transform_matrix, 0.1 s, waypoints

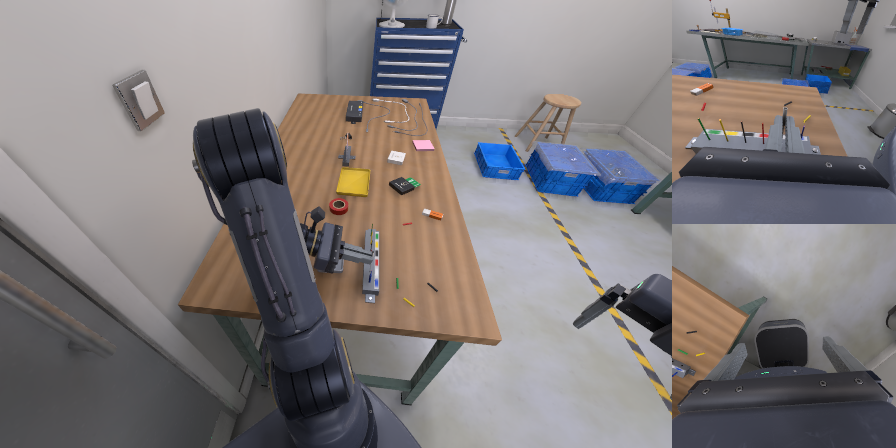R 443 -48 991, 0 0 -100, 0 -100 0, 110. L 301 359 881, 73 -62 -27, -65 -76 0, 4. Camera 17 69 1397, 39 58 -71, 83 -56 0
right matrix: 1.000 0.000 -0.002 0.443 0.000 -1.000 -0.002 -0.048 -0.002 0.002 -1.000 0.991; gripper: 0.110
left matrix: 0.206 -0.647 0.734 0.301 -0.174 -0.762 -0.623 0.359 0.963 0.000 -0.270 0.881; gripper: 0.004

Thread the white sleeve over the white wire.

right matrix: 1.000 0.000 -0.001 0.443 0.000 -1.000 -0.001 -0.049 -0.001 0.001 -1.000 0.991
left matrix: 0.197 -0.644 0.739 0.301 -0.163 -0.765 -0.623 0.358 0.967 0.002 -0.256 0.879; gripper: 0.000
